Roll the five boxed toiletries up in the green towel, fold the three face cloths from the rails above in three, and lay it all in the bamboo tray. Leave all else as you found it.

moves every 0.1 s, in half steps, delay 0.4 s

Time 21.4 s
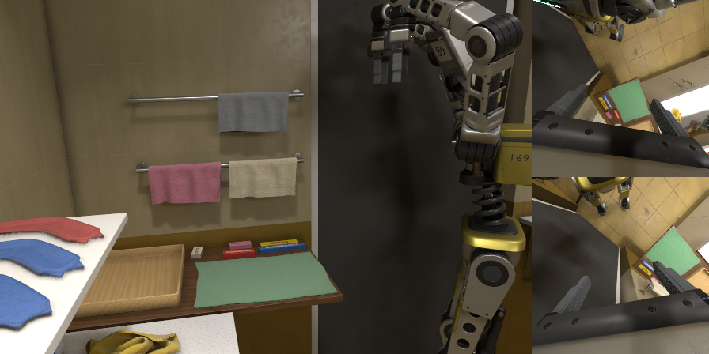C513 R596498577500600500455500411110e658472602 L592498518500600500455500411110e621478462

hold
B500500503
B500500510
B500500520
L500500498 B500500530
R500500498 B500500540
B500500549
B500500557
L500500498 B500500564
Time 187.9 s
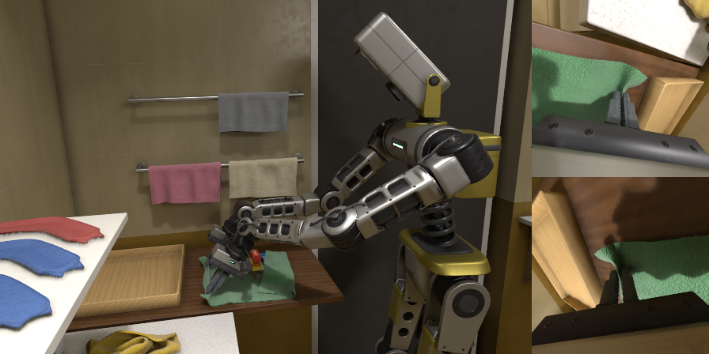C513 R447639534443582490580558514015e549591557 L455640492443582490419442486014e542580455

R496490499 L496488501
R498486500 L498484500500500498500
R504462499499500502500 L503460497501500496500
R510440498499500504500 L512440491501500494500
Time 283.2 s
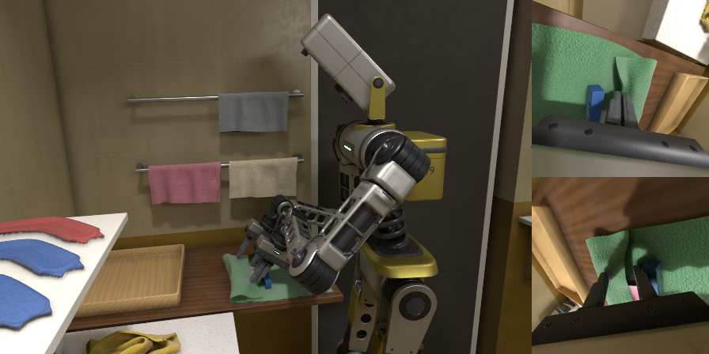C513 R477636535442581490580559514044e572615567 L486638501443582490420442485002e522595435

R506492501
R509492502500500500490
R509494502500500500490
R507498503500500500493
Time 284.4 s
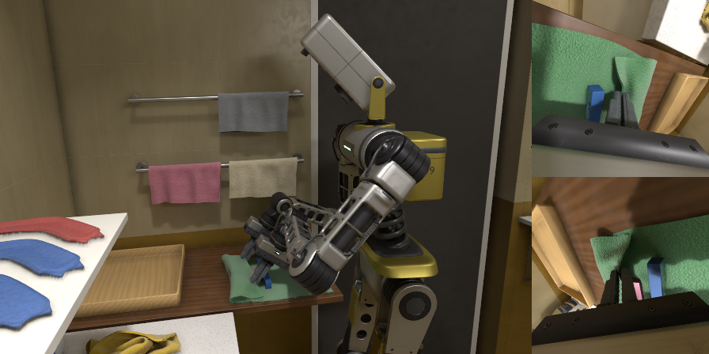C513 R477634535442581490580559514006e571615567 L486638501443582490419442485002e522595435

R502502502500500500490
hold
hold
hold
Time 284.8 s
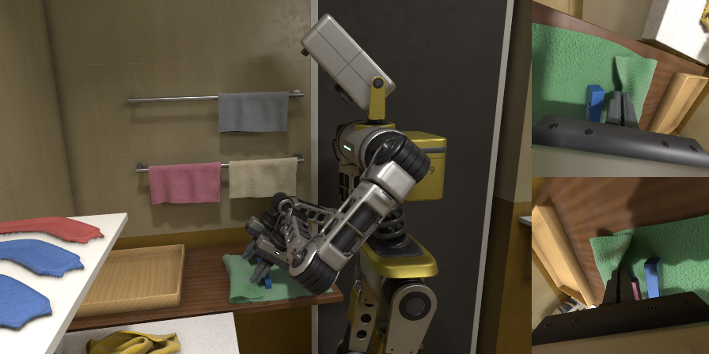C513 R478634535442581490580559514002e572615568 L486638501443582490419442485002e522595435

hold
hold
hold
R500498500 L498496500
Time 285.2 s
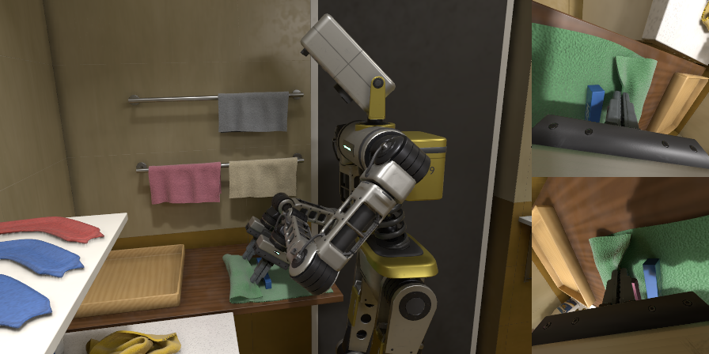C513 R478635535442581490580559514002e572615568 L486638501443582490419442485002e522595435

R500496500500500498500 L498490500
R500492498 L496480499
R498486498502500498500 L491474498
R496480499 L487468497
R491472498500500498500e477502487 L483462498
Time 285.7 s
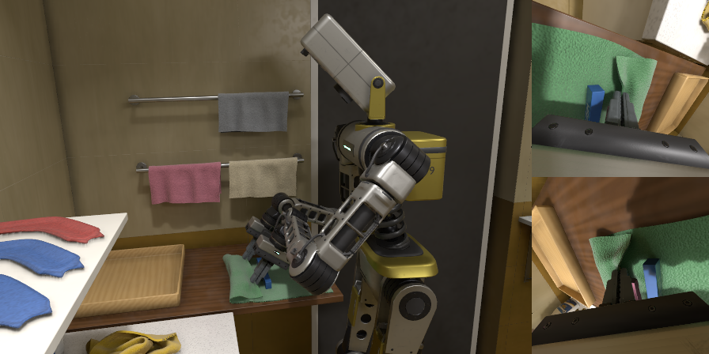C513 R478634535442581490580559514002e572615568 L486637501443582490419443485002e522595435

R481460496e463502481 L477454497e477476499
R470452494e447500481 L470450494
R459454492502500498500e436496479 L459454492
R451462492 L451464490500500498500
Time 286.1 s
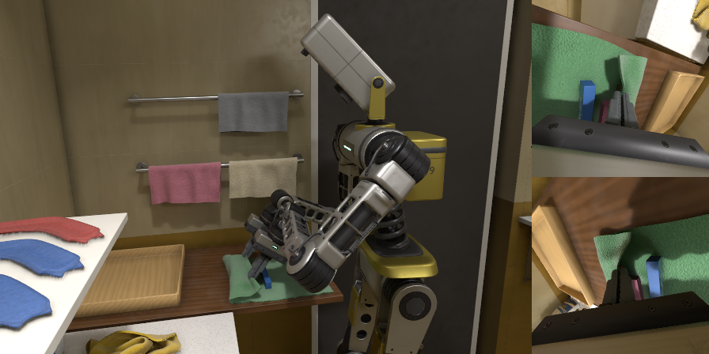C513 R478631535443582490581558514002e569615566 L484631501443582490419443485002e520592435

R443474490502500498500 L443474490
R438488489501500496500 L438486489501500496500
R438504489500500492500 L438504489503500493500
R440518488500500492500 L438520489502502491500
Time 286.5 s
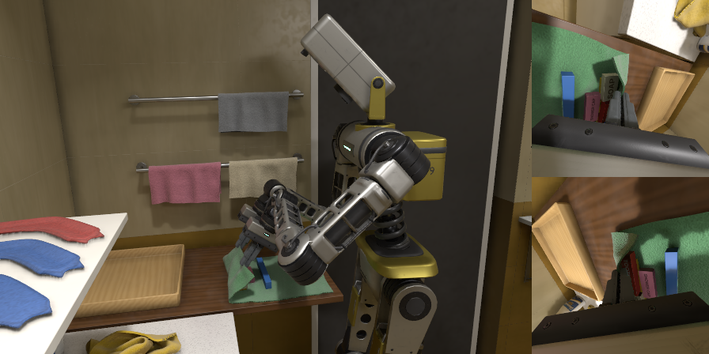C513 R472623534444582490581557514002e560615563 L478622500443582490419443485002e516588435

R445530490502500489500 L445530490502502489500
R449536491502500489500 L449534493503500487500
R455542491501500487500 L456542493503500487500
R462548494501500487500 L462546494503500487500
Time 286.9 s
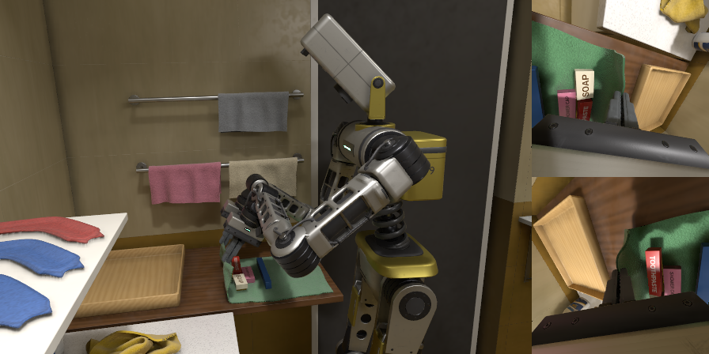C513 R458620531448585491584553515002e542611559 L464620498447584491417446485002e512583434

R470546494502500489500 L470546494502500489500
R476540495502500491500e481488486 L476542495502500491500
R483532496503500493500 L483534498501500494500
R489526498501500494500 L487526499501500496500
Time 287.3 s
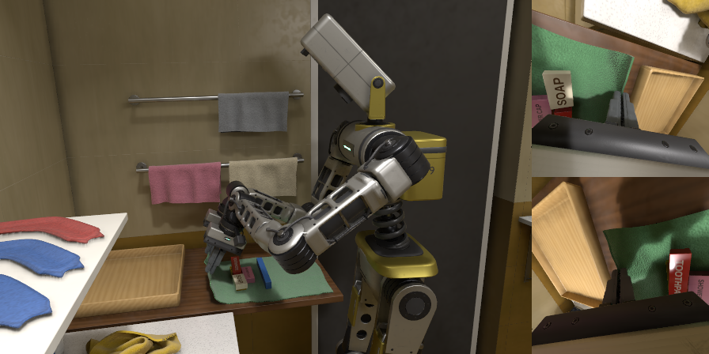C513 R448627529455589492588546515002e535607557 L454627496454589492413454485002e511583436

R494520499 L494520499501500496500
R496514501500500498500 L496514499
hold
hold
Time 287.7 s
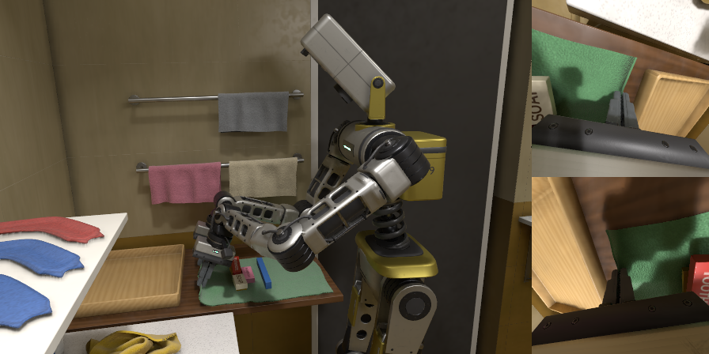C513 R442637528462592494591539516002e529604554 L448637495461592493410460484002e511583440

R500500500
hold
L500500500500500498510
L500500500500500498507
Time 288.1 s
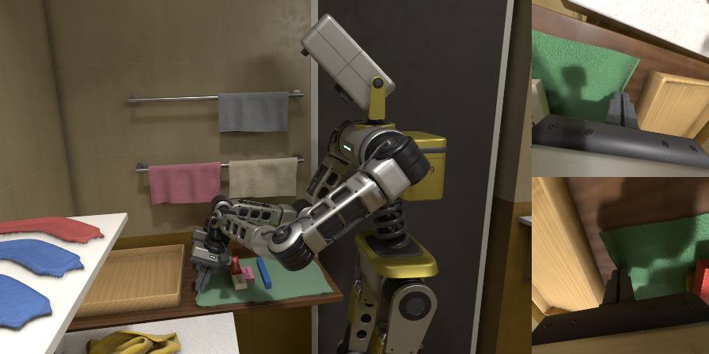C513 R441639528463593493591538516002e529604554 L447639495462592494409462484002e511584441

L498498500500500500511
L498494498500500500500
L500490498502500498511
L503474497507500494500
L510460500513502493503
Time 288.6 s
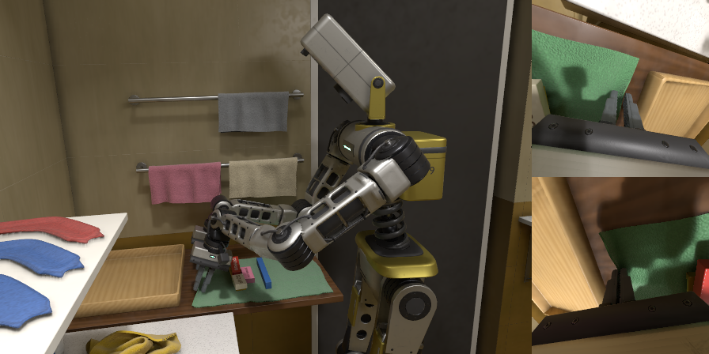C513 R441639528463593493591538516002e529604554 L447639495463593493409462484008e511583441

L521452502516502490500
L534456505518502488500
L562464513518502488500
L591474521517502486500
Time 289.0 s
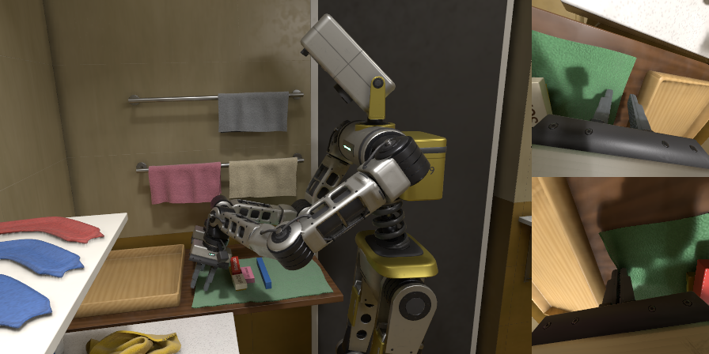C513 R441639528463593493591538516002e529604554 L447636495465593495408464483027e510583440

L606482524515502484500e524520468
L608490526513502485500
L602500527509502486500
L592506527505502485500
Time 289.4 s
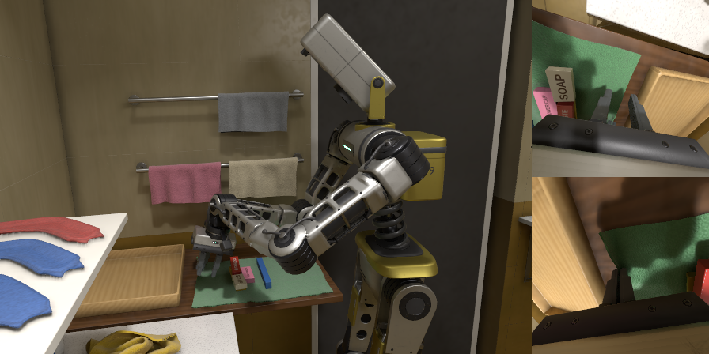C513 R441639528463593493591538516002e529604554 L458626497473596509405475480030e513584431

L578512528503502485500
L565514527501502487500
L550514522502502491500
L534512515501502494500
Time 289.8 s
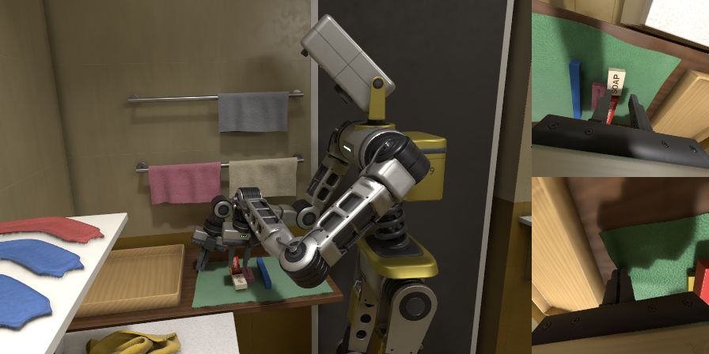C513 R442639528463593493591538516002e529604554 L480624502483597518403487480030e518589428

L516506507
L505502503
hold
hold
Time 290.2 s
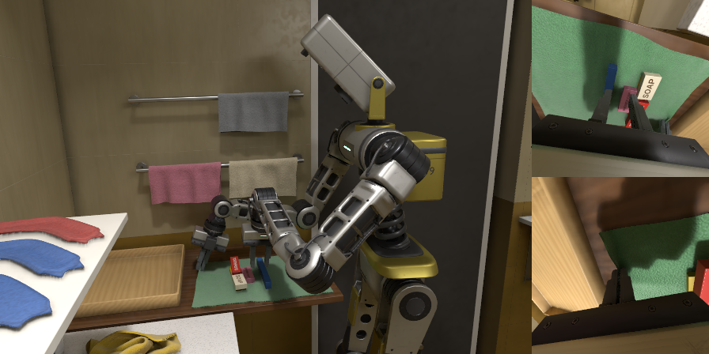C513 R442639528463593493591538516002e529604554 L493627507491598520402495481030e521592430

hold
L500508502498500498500
L503516503495500497500
L505524505492500493500
L506528507490502492500
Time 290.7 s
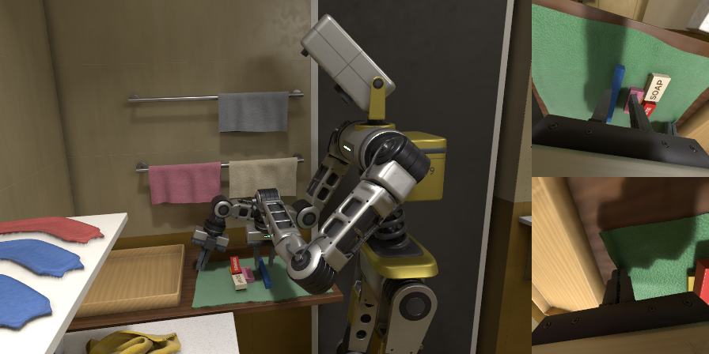C513 R442639528463593493591538516002e529604554 L494628507492598519402496482030e521592431

L503530505490502494500
L503528503493500495500
L502524500
L500518500
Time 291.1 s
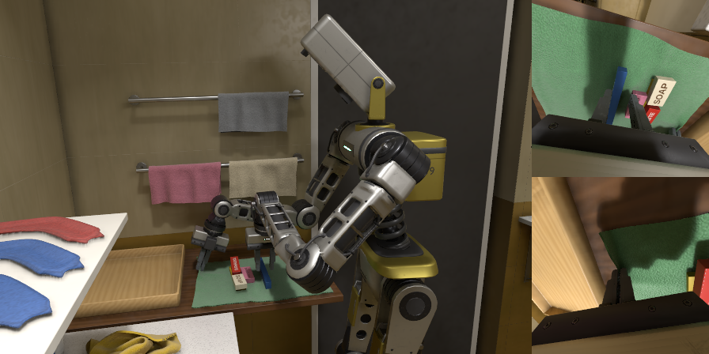C513 R442639528463593493591538516002e529604554 L495632508496599514402499482030e520593434

L498514500
L498508502
L500504502
hold
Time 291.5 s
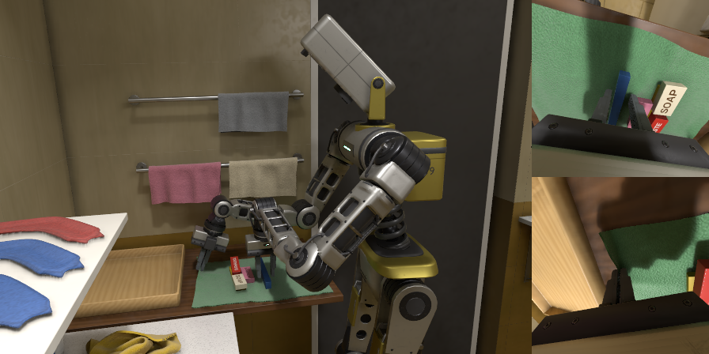C513 R442639528463593493591538516002e529604554 L495638509498599511402500482030e521594436

hold
hold
L500500500500500500495
hold
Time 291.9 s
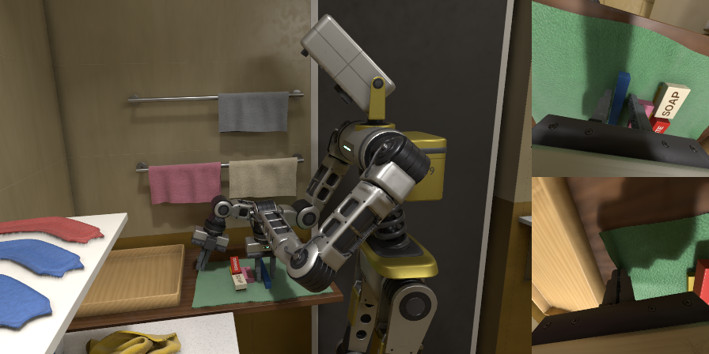C513 R442639528463593493591538516002e529604554 L495639509498599511402500482030e521594436

L500500500500500500495
hold
L500500500500500500495
hold
L500500500500500500495
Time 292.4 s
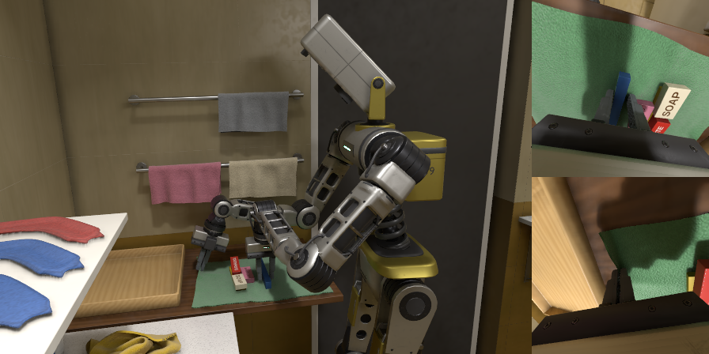C513 R442639528463593493591538516002e529604554 L495639509498599511402500482022e521594436

hold
L500500500500500500495
hold
L500500500500500500504
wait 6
L500492500
L500484500498500500500
L500478500
L496476501
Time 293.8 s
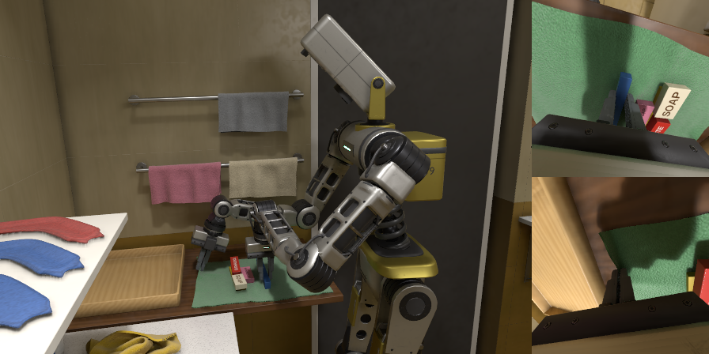C513 R442639528463593493591538516002e529604554 L495639509498599511402500482017e521594436

L483480498
L471486496
L462492494
L458496493
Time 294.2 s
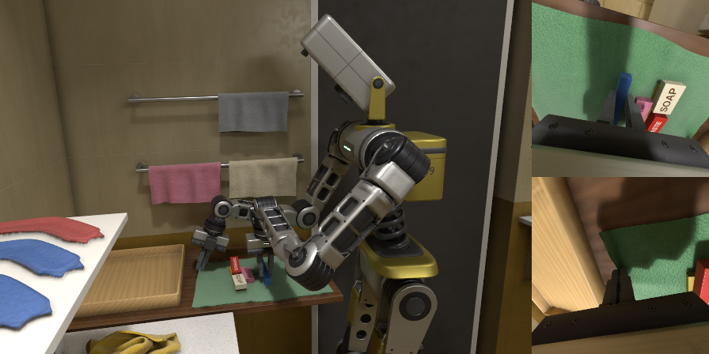C513 R442639528463593493591538516002e529604554 L495635509498599510402500482017e520594437

L464500494
L472502496
L481502498
L487502499
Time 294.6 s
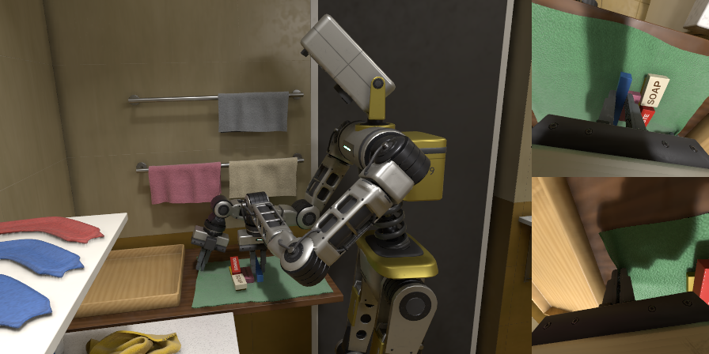C513 R442639528463593493591538516002e529604554 L487633508498599510402500482017e517590437

L494502499
hold
hold
L500502500
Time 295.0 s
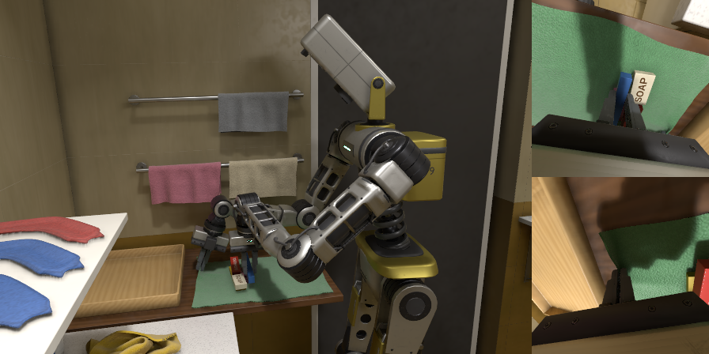C513 R442639528463593493591538516002e529604554 L483633507498599510402500482017e516589438

hold
L500504498500498500500
L500506498500496500500
L500506500500496500500
L500506500500496500500
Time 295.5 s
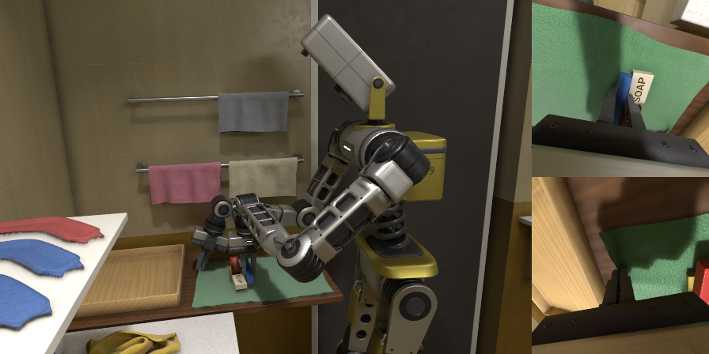C513 R442639528463593493591538516002e529604554 L483633507498599510402500482017e516589438

L500504500
hold
L500502498
hold
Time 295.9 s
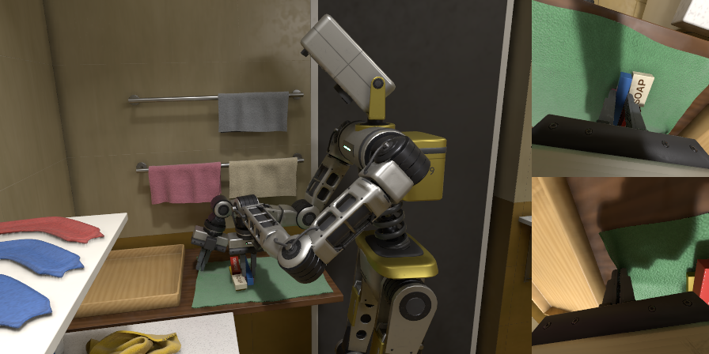C513 R442639528463593493591538516002e529604554 L482634507498599510402500480017e516590438

hold
hold
L500502500500498500510
L500502500500498500508
hold
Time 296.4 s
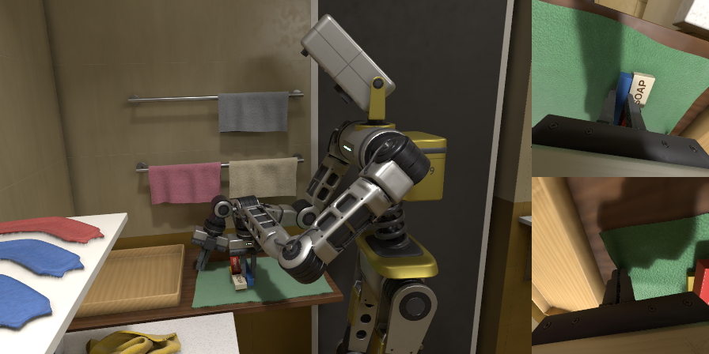C513 R442639528463593493591538516002e529604554 L482635507498599510402500479017e516590438

hold
hold
hold
L500490500
L500482500
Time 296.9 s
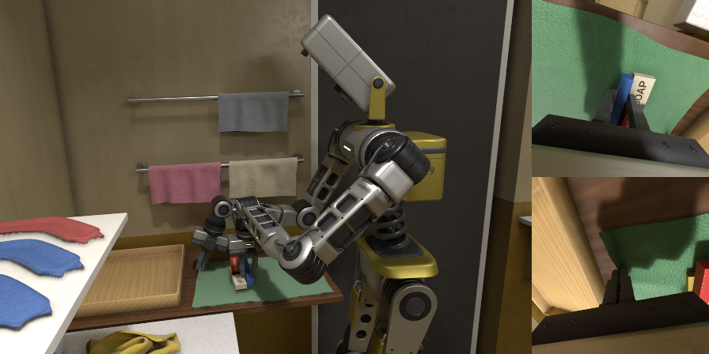C513 R442639528463593493591538516002e529604554 L482635507498599510402500479025e517590438

L498476500
L498474498498500498500
L486478493496502499500
L468484486496504499500
L439488474493504497500
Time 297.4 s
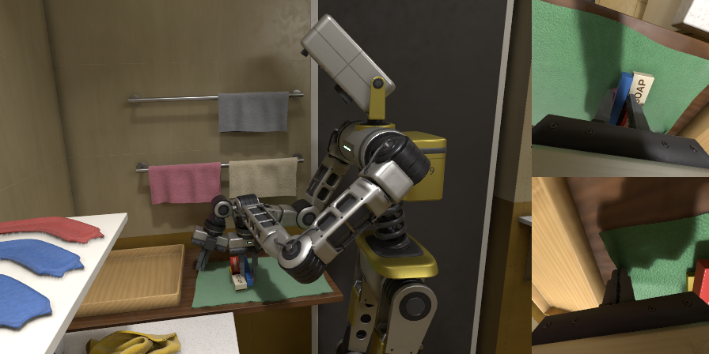C513 R442639528463593493591538516002e529604554 L482633507497599510402500479025e516590438

L417490465493504497500
L414496461494504499500
L423500466494504499500
L432510472494502499500
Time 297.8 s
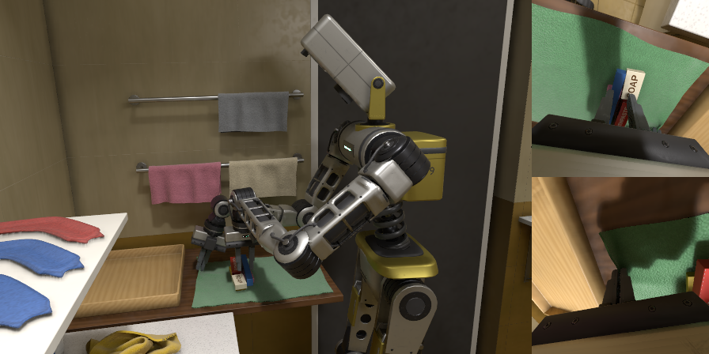C513 R442639528463593493591538516002e529604554 L478628505499600508402500480025e512585439

L441518474
L452526478496500501500
L461526482
L473524489
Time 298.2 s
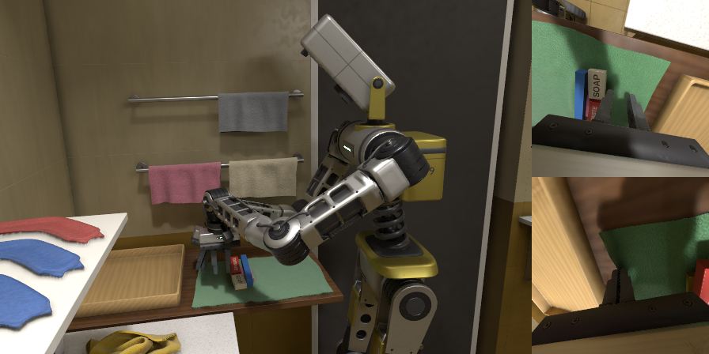C513 R442639528463593493591538516002e529604554 L462628498500600503401501483025e508579441

L482518492
L491510496498500500500
hold
hold
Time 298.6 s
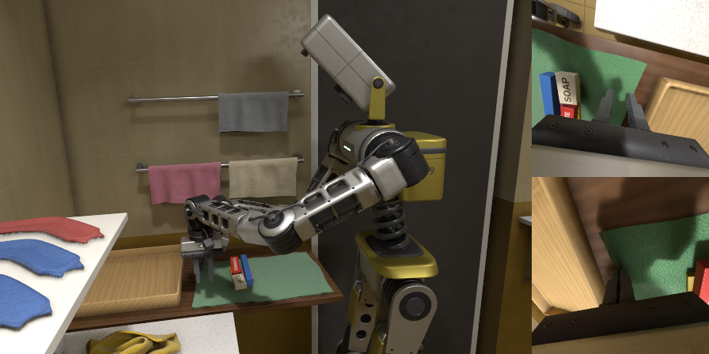C513 R442639528463593493591538516002e529604554 L450633493501600500401501483025e505576447

hold
L498504500
L498510500
L498516500
